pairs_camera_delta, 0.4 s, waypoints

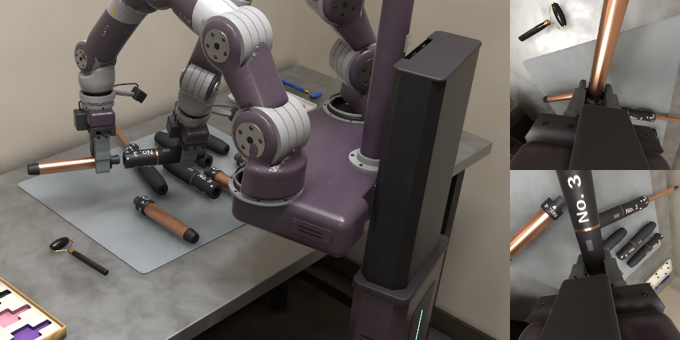R -148 -32 1778, -20 60 77, -29 -79 54, 34. L -312 -15 1716, -3 92 40, -36 -39 85, 34. Base. Camera 1814, 7 -87 -49

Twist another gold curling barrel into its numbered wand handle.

R: position x=+0 y=-1 z=+0 rotation rx=-0.5 ry=+0.0 rz=+0.0 grip=-34 | L: position x=+6 y=+2 z=+4 rotation rx=+0.0 ry=-0.2 rz=+0.0 grip=-34 | base forward=+0 left=-1 turn_left=+0.0
